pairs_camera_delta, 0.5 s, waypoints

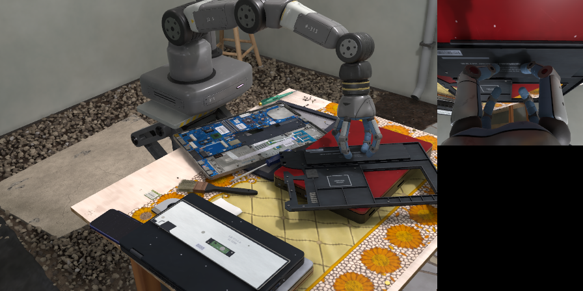R 310 11 1144, 7 98 21, 69 11 -72, 50, tips 0 -32 123, 32 0 123, 0 31 123, -32 0 123. Camera 1410, -7 -85 -52

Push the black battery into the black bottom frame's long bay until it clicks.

position x=+9 y=+2 z=+1 rotation rx=-1.7 ry=+0.7 rz=-0.1 grip=-1 thumb thumb_x=+0 thumb_y=+0 thumb_z=+0 index index_x=+0 index_y=+0 index_z=+0 middle middle_x=+0 middle_y=+0 middle_z=+0 ring ring_x=+0 ring_y=+0 ring_z=-1
